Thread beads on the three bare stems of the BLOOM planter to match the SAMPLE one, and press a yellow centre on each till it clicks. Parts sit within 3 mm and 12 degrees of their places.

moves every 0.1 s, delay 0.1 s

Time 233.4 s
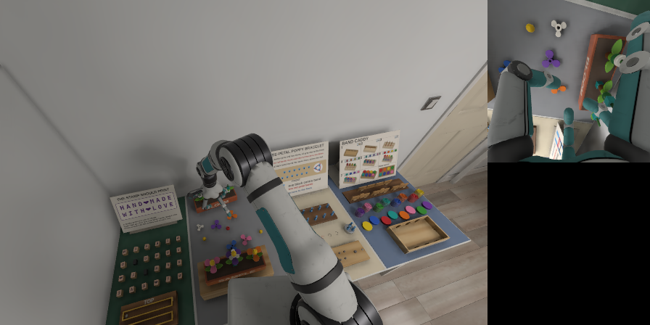C546 R464718388500600500544500590046t500468636i612463630m518525633r482525633l387464629e503581329

R502507492500496500500t500502497m499498499r501499499l501500500
R502508492500496500500t500508495i497501503m496495497r503495497l503502503
R502509493500496501500t500502498i501500499m500500501r499501500l499500500
R502509493501496501500
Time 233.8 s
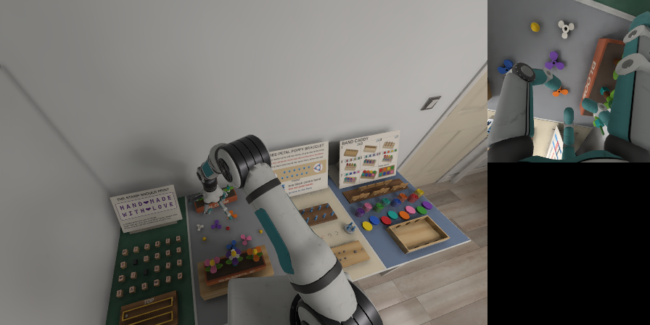C546 R464722385500600499538500592040t500471633i611464631m516523631r484522631l389464631e502582329

R502509493500496500500m502503502r498503502
R502509493500497500500i502499498
R502509493500497500500
R502508493500496500500
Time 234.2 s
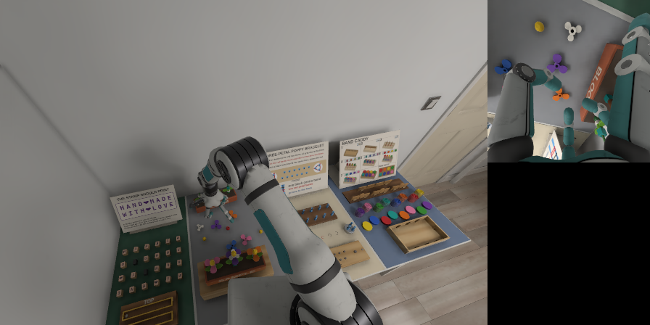C546 R464726382500600500534500594046t500469633i611464631m518525633r482525632l388463630e501584329

R501508494500496500500
R501509494500496500500
R502509494500496500500
R502509494500496500500
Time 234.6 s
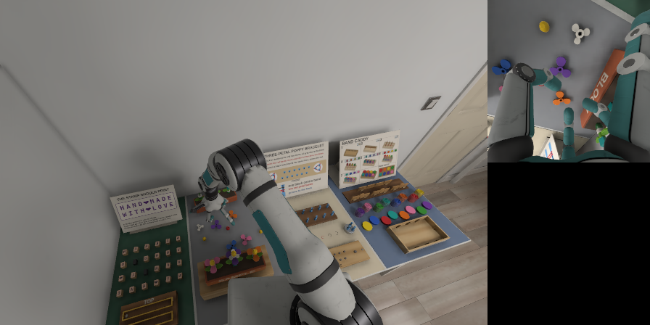C546 R465731380500600499527500596046t500469633i613463629m518525633r482525633l388463630e500586330

R501510495501497501500
R501510495501497501500
R502510495500496500500
R502510496500496500500
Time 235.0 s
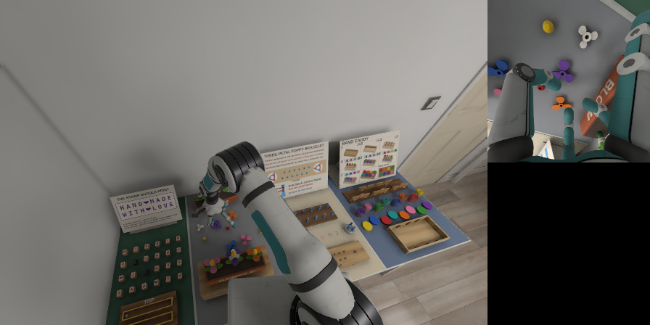C546 R465735378500600500523500597046t500469633i613463629m518525633r482525633l388463630e499588330

R501509496500496500500
R501509496500497500500
R502509496500497500500
R501507497500497500500
